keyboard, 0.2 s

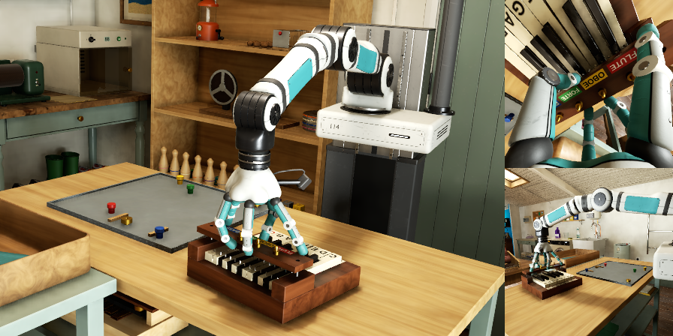R 21 449 1107, 1 100 1, -69 2 -72, 53, tips 0 -35 147, 99 -34 140, 21 27 146, -20 27 146, -99 -34 140. Base. Camera 1358, 1 26 96, 100 -5 0

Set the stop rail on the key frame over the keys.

> f5 x15
